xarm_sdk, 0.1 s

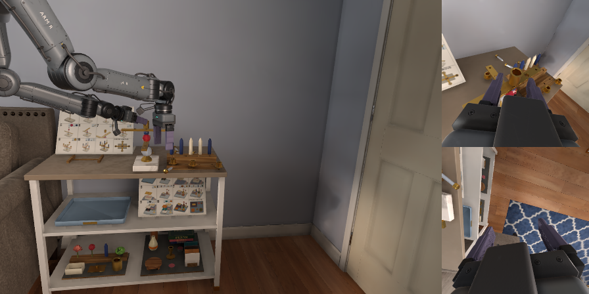R 533 -33 949, 0 0 -100, 0 -100 0, 94. L 578 321 982, 89 31 -34, 34 -94 3, 52. Base. Camera 51 -1058 1225, 58 78 -24, 81 -59 5
right.set_servo_cartesian([532.5, -33.5, 948.9, -180.0, 0.1, 0.0])
right.set_gripper_position(850)
left.set_servo_cartesian([577.7, 320.8, 981.6, 174.6, -69.9, 24.9])
left.set_gripper_position(466)
base.move(0.0, 0.0, 0.0)

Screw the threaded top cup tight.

right.set_servo_cartesian([533.1, -33.5, 949.1, -180.0, 0.0, 0.0])
left.set_servo_cartesian([584.0, 322.6, 998.6, 172.0, -56.7, 28.6])
base.move(0.1, -0.1, 0.0)
